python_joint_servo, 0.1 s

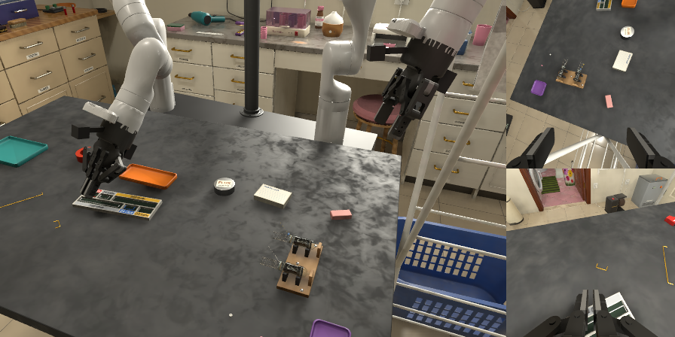R joints 25 49 -26 91 -92 -51 64, 665 -39 66, 69 -14 -71, -20 -98 0, 6. L joints -26 15 20 96 -30 71 125, 454 515 242, 30 -26 -92, -91 -37 -19, 85. Camera 1084 545 536, -75 -35 -56, -43 90 1
right.servo_j([0.428, 0.862, -0.461, 1.588, -1.597, -0.882, 1.109])
right.gripper.move(0.006)
left.servo_j([-0.458, 0.260, 0.346, 1.670, -0.527, 1.248, 2.188])
left.gripper.move(0.085)

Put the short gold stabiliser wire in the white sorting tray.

right.servo_j([0.394, 0.897, -0.492, 1.440, -1.797, -0.965, 1.254])
right.gripper.move(0.008)
left.servo_j([-0.458, 0.260, 0.346, 1.670, -0.527, 1.249, 2.188])
